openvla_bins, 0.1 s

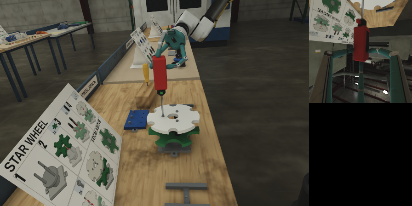R 15 -132 683, -40 67 -62, 69 -22 -69, 45, tips 0 -30 202, 25 19 197, -20 15 197. Base. Camera 515, -9 -89 -45

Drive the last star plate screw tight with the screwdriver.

127 127 127 128 125 127 42 128 128 128 128 128 128 128 128 128 128 128 128
